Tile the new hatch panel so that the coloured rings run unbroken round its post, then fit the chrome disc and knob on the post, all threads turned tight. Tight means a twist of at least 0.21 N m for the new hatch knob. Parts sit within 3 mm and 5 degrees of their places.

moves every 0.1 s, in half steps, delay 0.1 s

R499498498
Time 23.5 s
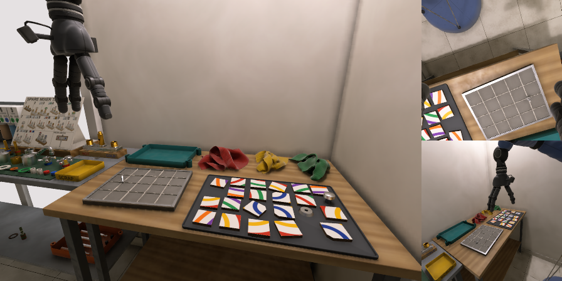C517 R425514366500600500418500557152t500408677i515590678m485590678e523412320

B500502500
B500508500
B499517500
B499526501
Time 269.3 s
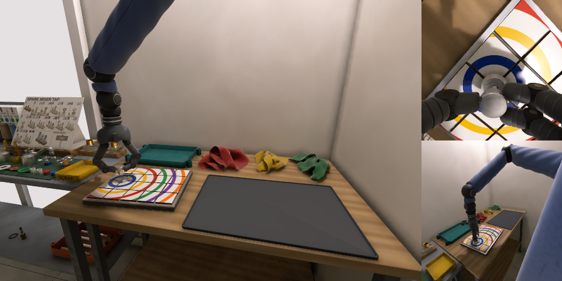C517 R412580418499600499585501553021t500477659i515521660m485520660e488433368

R500504500
R500506500
R498506499
R498508499
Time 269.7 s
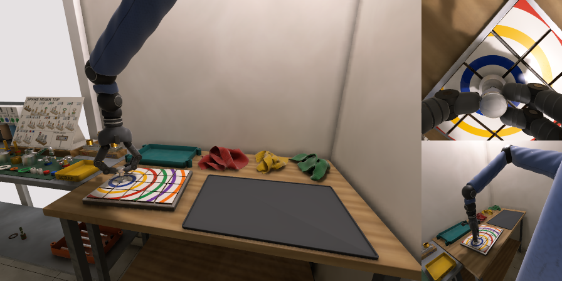C517 R412582418499600499585501553021t500477659i515521660m485520660e488435369

R498508499
R498508499
R498506499
R498506499
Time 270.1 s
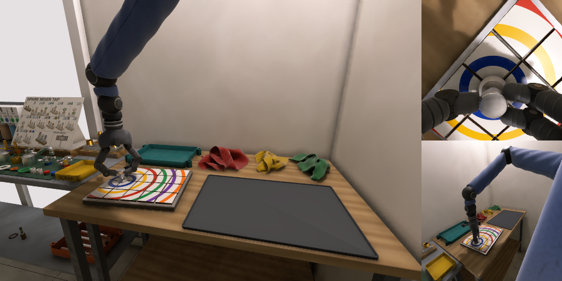C517 R412584418499600499585501553021t500477659i515521660m485520660e488436369

R498506499
R498498499t500506497i500495498m500495498
hold
R498498501
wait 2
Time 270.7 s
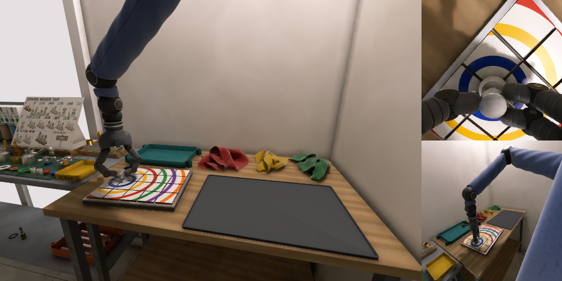C517 R412584418499600499585501553021t500477658i515521660m485520659e488436369

hold
R498498501502520499500t500505498m500496498
R498498501501546498500t500508496i500494497m500494497
R496498501501572498500t500509496i500493497m500493497
R496498501500590500500t500511495i500491496m500491496
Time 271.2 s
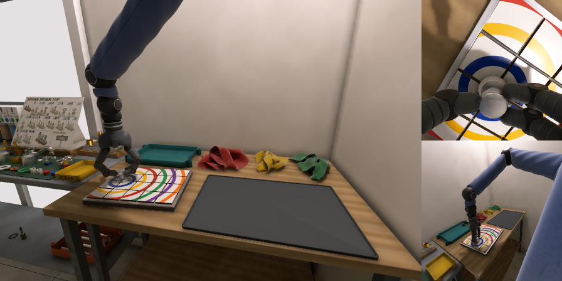C517 R412584418500600500597500525020t500477658i515520660m485520659e489439370

R498498501500600500500t500512494i500490495m500490495e520532498
R498498501500600500500t500512494i500489495
R498498501500600500500
R498498501500602500500e516530499
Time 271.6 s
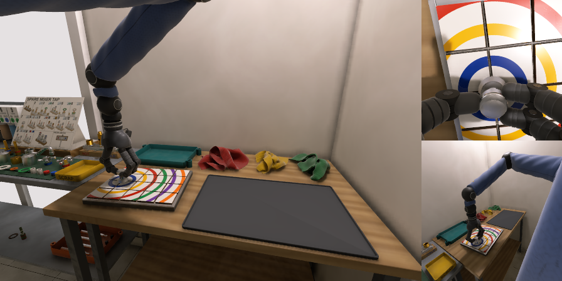C517 R412584419500600500588500453020t500478658i515520660m485520659e494446369

R498498501500602500500
R498498499500600500500
R499498498500600500500
R499498498499600498500e511528501
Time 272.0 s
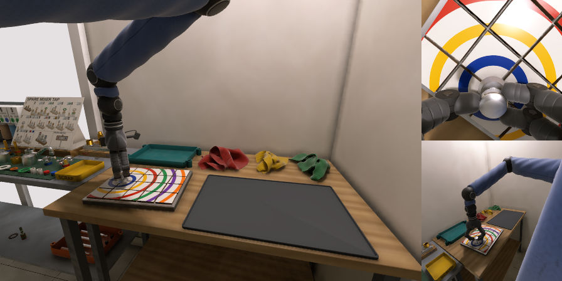C517 R412584419499600500532500405019t500477658i515520660m485519659e497453369

R499498498499600498500
R498498499500596500500e510528499
R499498498500596500500
R499498498500596500500
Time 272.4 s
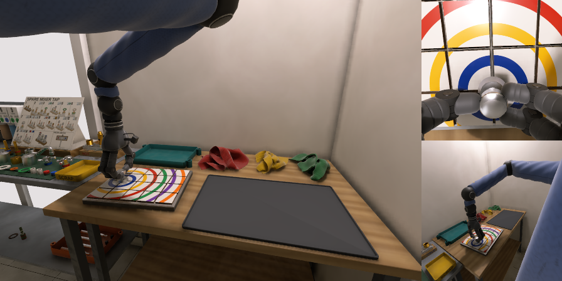C517 R413584419500600500461500408019t500477658i515520660m485519659e499458368

R497498497500598500500e511526497
R497498497500596500500
R497498497500594500500
R497498497500596500500e511524497
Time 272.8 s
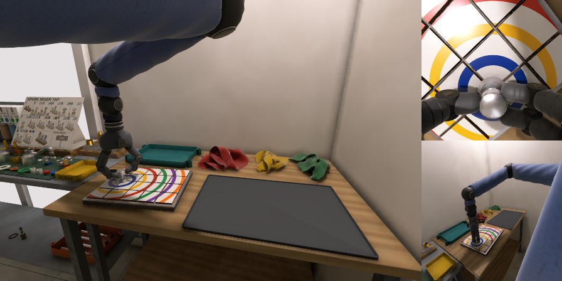C517 R413584419500600500410500457019t500477658i515520660m485519659e501464368

R497498497500596500500
R497498497500596500500
R497498497500596500500
R495498497500594500500e508520498
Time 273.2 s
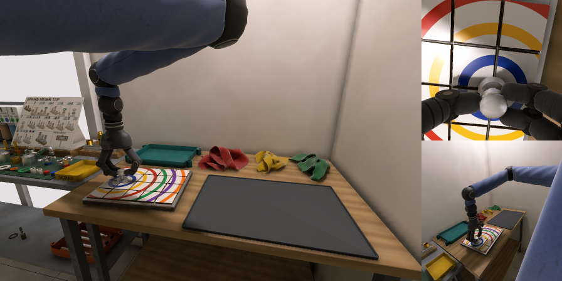C517 R413585419500600500404500527019t500478658i515520660m485520659e503469368

R495498497500590500500
R495498497500588500500e494484502
R496498499500590500500e492480502
R496498499500594500500
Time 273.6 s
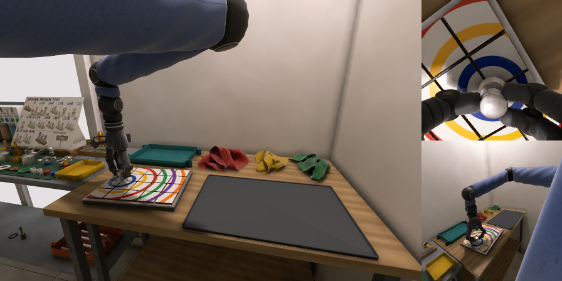C517 R413585418500600500441500581019t500478658i515520660m485519659e502467368

R496498499500596500500e506522498
R496498499500596500500
R496498499500584500500e496494501
R496498499500566500500e488456502
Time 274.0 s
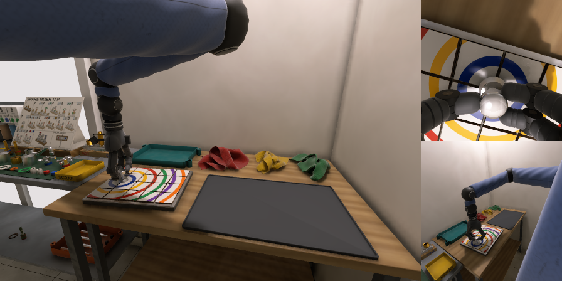C517 R413585418500600500505500600019t500478658i515520660m485519659e503469368

R496498499502540499500e486456502
hold
R498498501500502500500
hold
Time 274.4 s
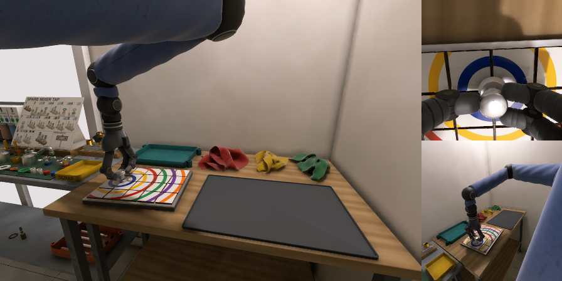C517 R413585418500600500523500597019t500478658i515520660m485519659e501463368

Rt500510495i500492496m500493497
R498498499500498500500t500505498i500496499m500497499
R498498501500496500500t500499500i500500501m500501500
R498498501500492500500t500498500i500501500m500501500
R496500499500492500500t500497500i500503500m500503500
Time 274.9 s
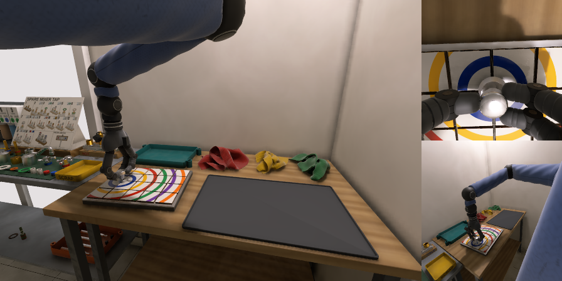C517 R413584418500600500521500598022t500476659i515520660m485520659e501463368

R498500499500492500500t500497500i500504499m500504500
R498498499499492498500t500497500i500504500m500504500
R498498499499478498500
R498498499500458500500i500502500m500502500e498488499
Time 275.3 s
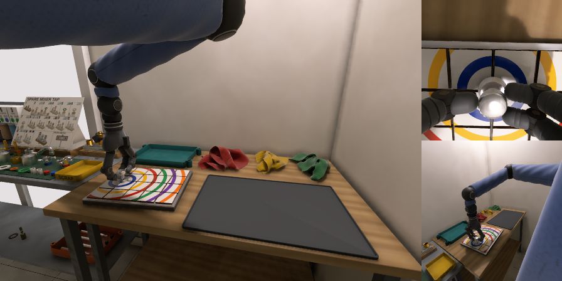C517 R412585418500600500514500599029t500473658i515524660m485524659e501463368

R498498501500436500500i500502500
R498496501500416500500m500501501
R498498501500406500500m500501501e494480500
R498498501500404500500
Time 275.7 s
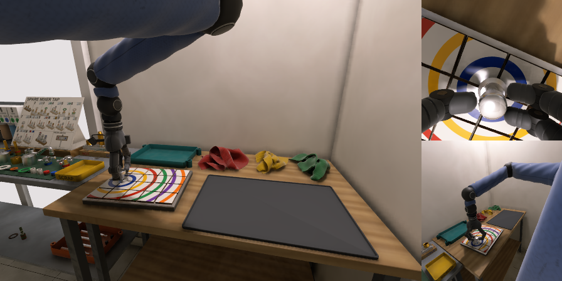C517 R413585418500600500463500593032t500472658i515526660m485526660e499458368

R498496501500404500500e495472497
R498498499500402500500
R498498499500404500500
R498498501500402500500e490476501
